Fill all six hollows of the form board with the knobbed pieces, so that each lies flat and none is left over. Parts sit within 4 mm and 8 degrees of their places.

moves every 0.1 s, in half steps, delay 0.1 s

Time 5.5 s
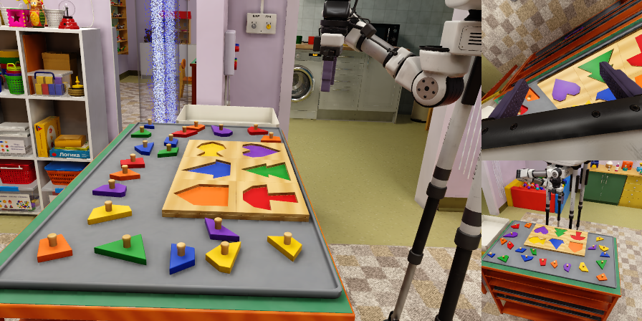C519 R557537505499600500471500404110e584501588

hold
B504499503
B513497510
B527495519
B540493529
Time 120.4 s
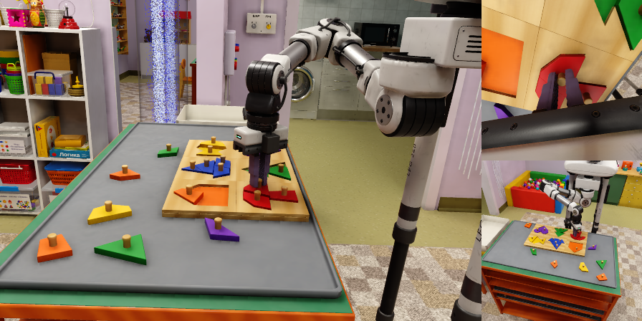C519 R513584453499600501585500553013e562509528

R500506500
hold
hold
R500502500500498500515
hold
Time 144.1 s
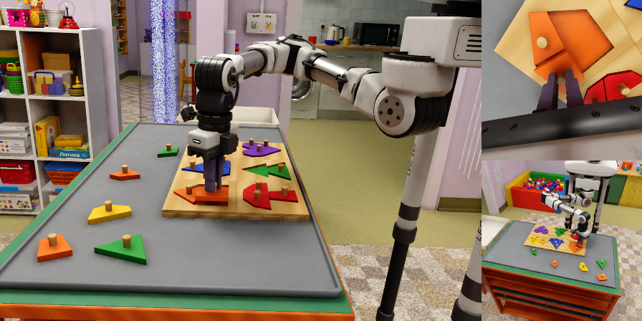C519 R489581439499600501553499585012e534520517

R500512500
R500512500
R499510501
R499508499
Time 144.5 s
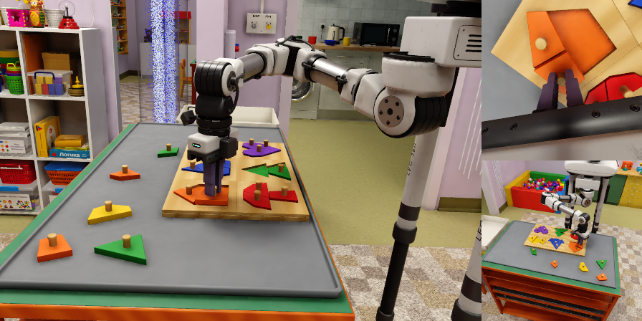C519 R489584440499600501553499585012e534521517

R500508497
R500506497
hold
hold
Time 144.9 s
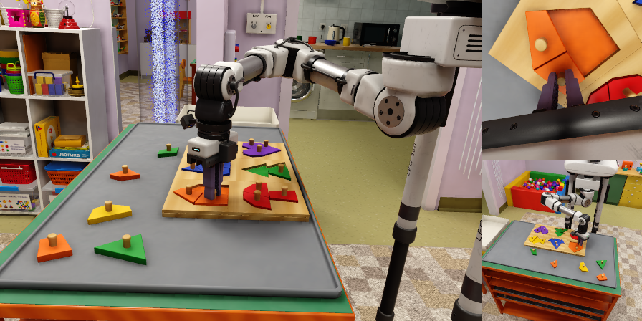C519 R488585439499600501553499585012e533522517

R500500500500500500515
hold
hold
hold
R500496500
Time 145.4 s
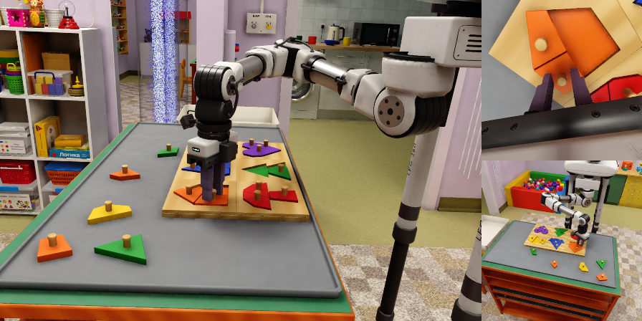C519 R488585439499600501553499585027e533522517

R497476497
R493454490
R480450467500498500500
R464460443
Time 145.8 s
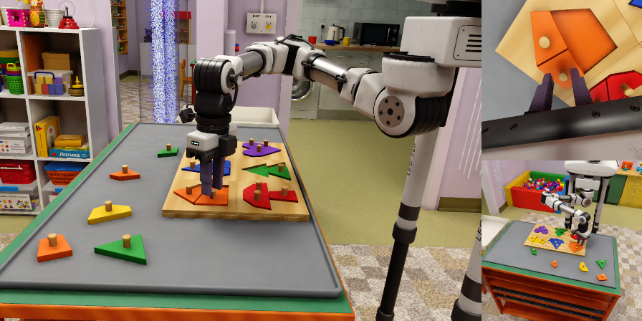C519 R488579438499600501553500585027e531518515

R452476424500498500500
R447490413500496500500
R446498409
R444502410500496500500
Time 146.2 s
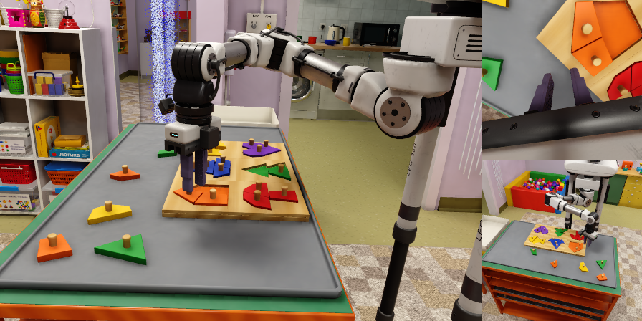C519 R477574421500600501551499586027e517516499

R443504411499496501500e441510413
R446508411499496501500e447516413
R448514417
R455518427500498503500
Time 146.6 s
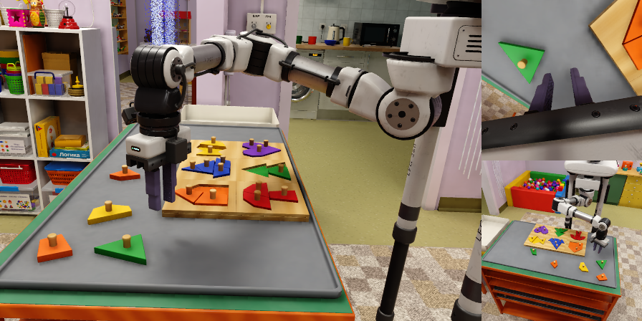C519 R466575403500600500549500587027e505518481

R465518448
R479514468499498501500
R489508485
R496504496500500500500
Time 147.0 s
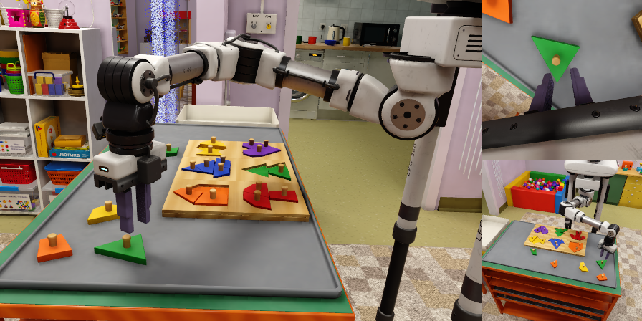C519 R459578393500600500548500588027e502520473

hold
hold
R488516508
R477532513
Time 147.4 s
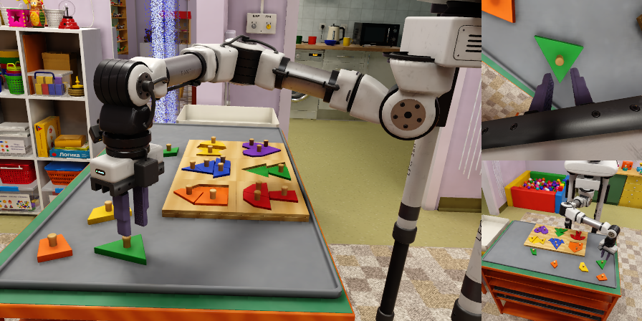C519 R459579393500600500548500588027e501521472

R478542512
R491538505
R499524501
hold
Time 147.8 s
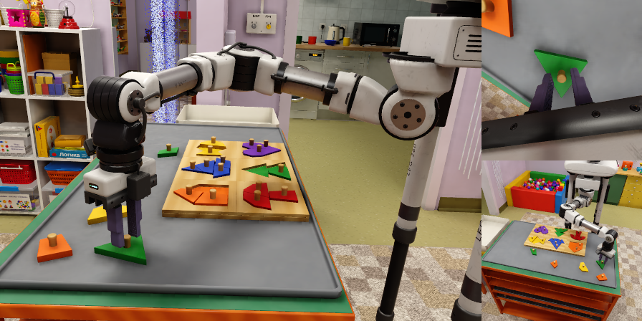C519 R456587395500600500548500588027e501525473

hold
R500500500500500500472
hold
hold
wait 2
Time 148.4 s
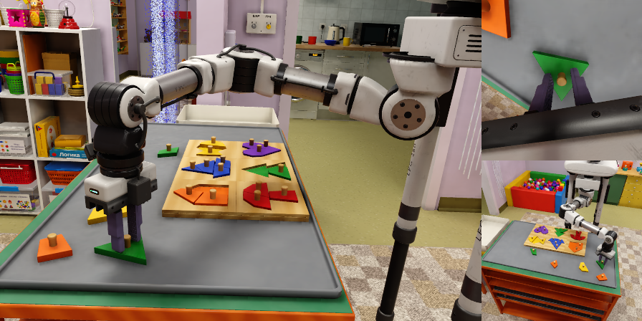C519 R456587395500600500548500588025e501525473

hold
hold
hold
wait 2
R504474507500492500500
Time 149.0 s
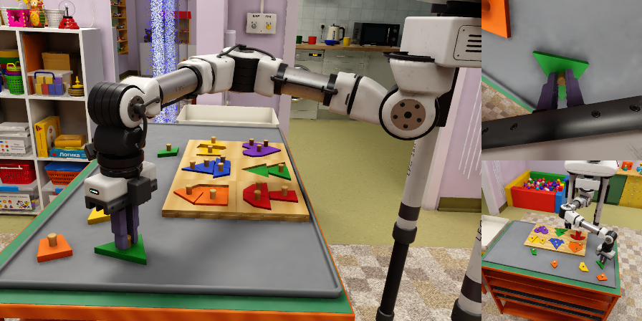C519 R456587395500600500548500588013e501525473

R511448517500482500500
R527444544500470500500
R544458571500458500500
R557472589500450500500
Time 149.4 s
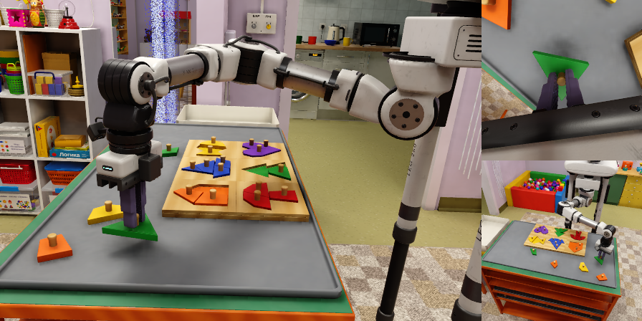C519 R461577403499600501529500596013e505520482

R561482596500446500500
R561488596500444497500e558508596
R561492596500444497500e564516593
R563496597501442499500
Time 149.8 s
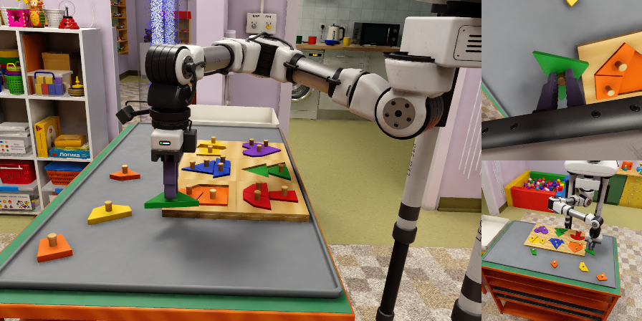C519 R472575420499600500495500600013e514519497

R563498597500440500500
R561498599501440499500
R561500599501440499500
R561500596501440499500
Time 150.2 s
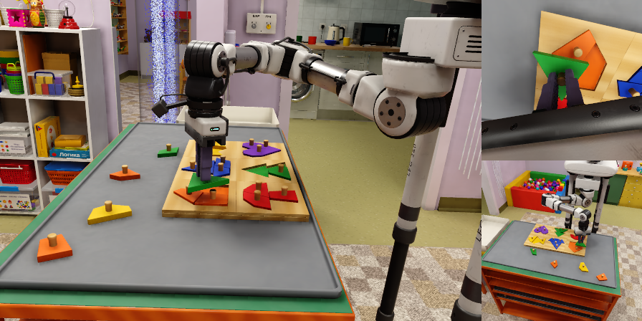C519 R487574443499600501449498586013e536524519

R561500596499440499500
R561500596500442497500
R561502599501442499500
R561504596501444499500e624506540
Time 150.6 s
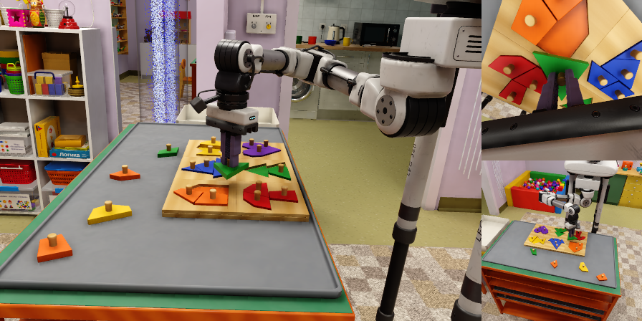C519 R499574461499600501421499562013e553528529

R561506596500448500500e630502529
R557512591500452500500
R551518581500456500500
R535524555501470499500
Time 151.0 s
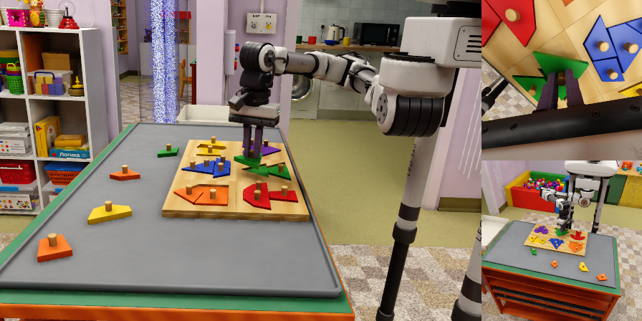C519 R513577483499600501403499526013e585533536

R517526528501484499500
R505518509
R501508501
hold
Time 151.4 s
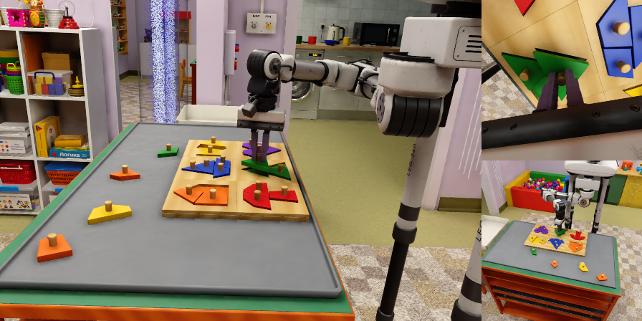C519 R515581486500600501402500519013e589536536

hold
R499502499
R499504499
R500506500
R500506500
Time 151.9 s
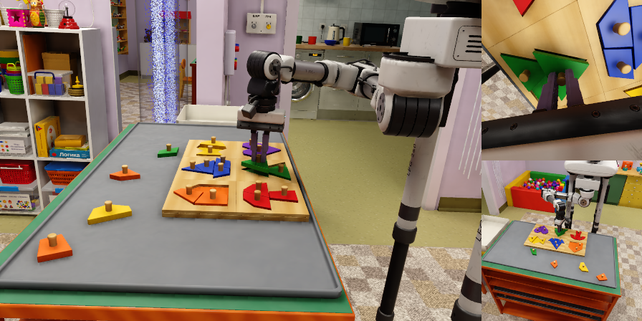C519 R515581486500600501402499519013e589536536

R500508500
R500510500
R501512501
R501510501
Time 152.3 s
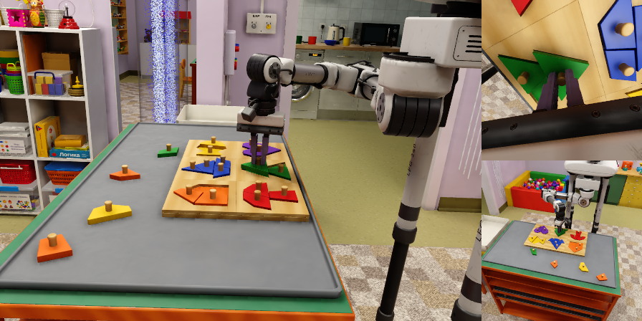C519 R515584486500600501402500519013e590537536

R500510500
R499510499
hold
hold
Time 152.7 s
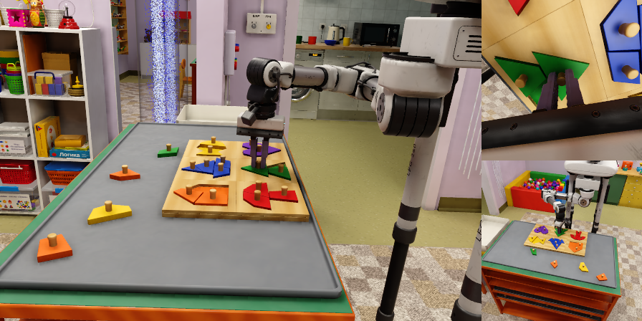C519 R515585486500600501402500519013e590538536

R500502500500500500515
hold
hold
R500500500
R500494500
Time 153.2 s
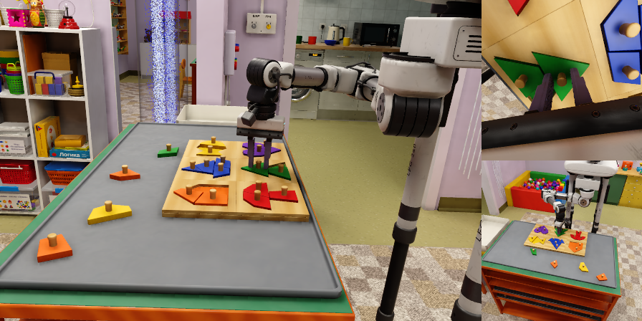C519 R515586486500600501402500519028e590538536

R494474500500498500500
R483454499500494500500
R452450495500486500500
R421462491500480500500e422444493
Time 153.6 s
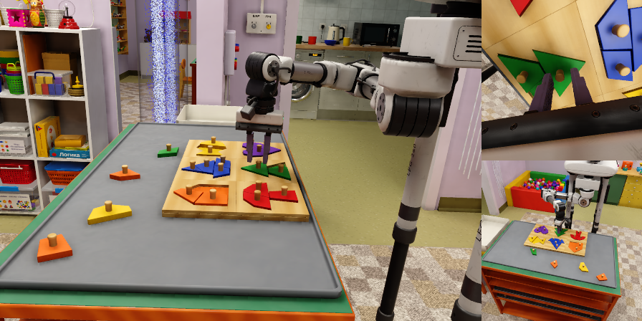C519 R513579486500600501401500516028e584534536

R398478490500476500500e406446486
R391488491500474500500
R389494488500472500500
R387498490500470500500
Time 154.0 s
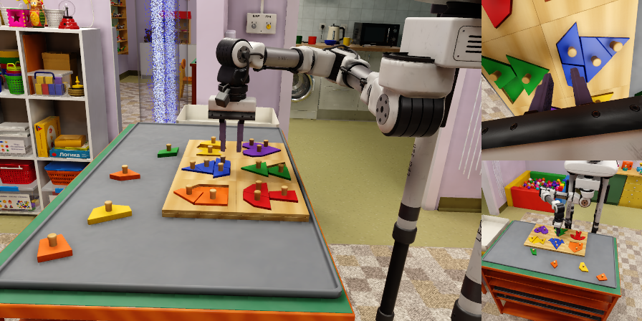C519 R492574484500600501400500498028e564527532

R386500488501470501500
R387502490500470503500
R387504490500470503500
R387506490500470500500
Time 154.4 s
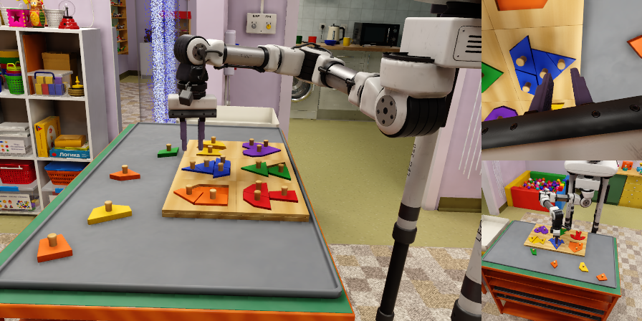C519 R468574482500600500403500477028e544527525

R386510488501472501500
R387512490501474501500
R394514491501476501500
R407516493501478501500
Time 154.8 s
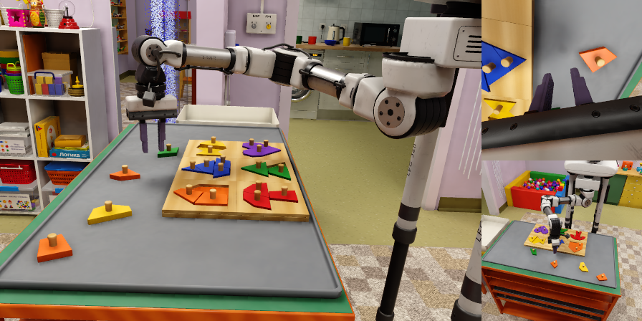C519 R445575480500600500409501458028e526528512

R432518494500486503500
R459514497500492503500
R482508501
hold
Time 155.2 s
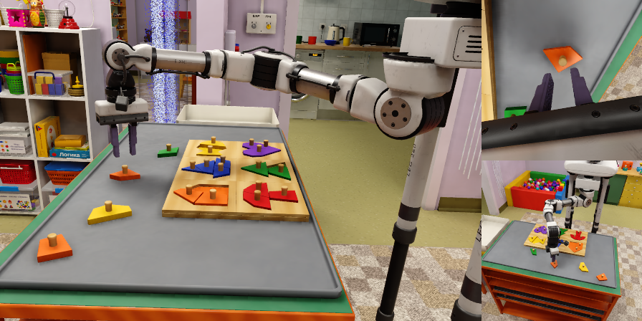C519 R432578479500600500414500449028e518529505

hold
R500502500
hold
hold
R508518488
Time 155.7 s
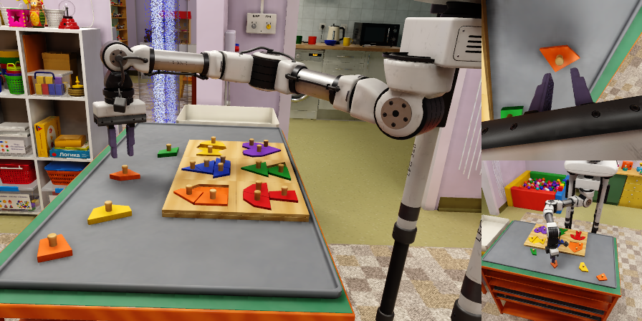C519 R432578479499600500414500449028e518529505

R515536475
R512544478
R505538493
R500524500
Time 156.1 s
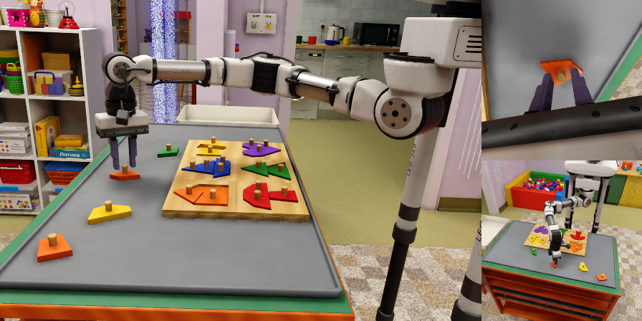C519 R434586475499600500414500450028e519533506

R500510500
hold
R500500500500500500472
hold
hold
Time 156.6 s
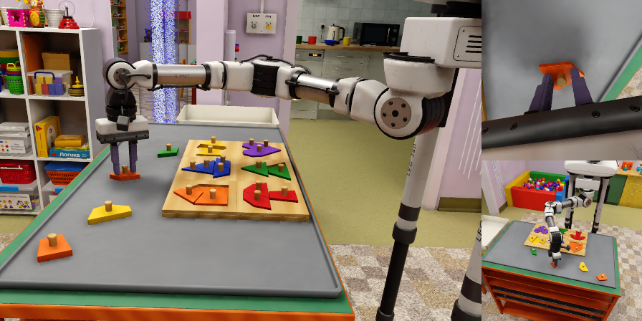C519 R434587475499600500414500450027e519533506

hold
hold
hold
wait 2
R503478500500516500500
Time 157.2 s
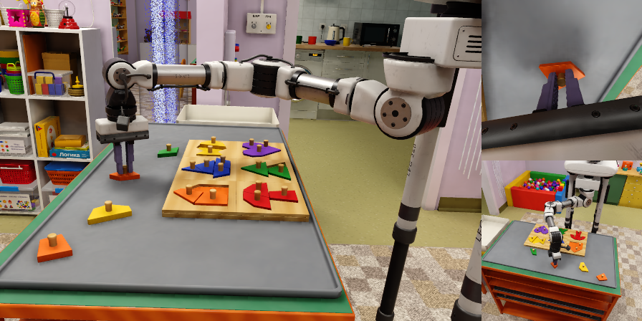C519 R434587475499600500414500450012e519533506

R506456497500534500500
R516448494500550500500
R527458488499562499500
R537468485499568499500
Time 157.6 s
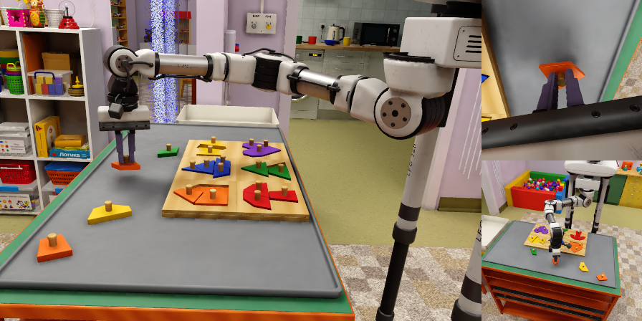C519 R437578474499600500402500481012e521528507

R543478482500570500500
R545486481500570500500
R545492481500570500500e522496521
R545496481499568499500
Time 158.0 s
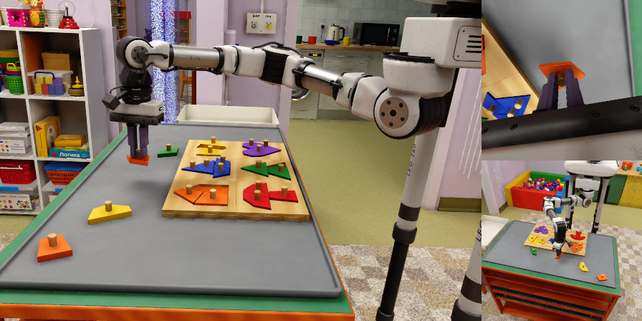C519 R446575470499600501405499530012e526526512

R543496482499570499500
R543496482500570500500
R543498482500570500500
R545498481500570500500
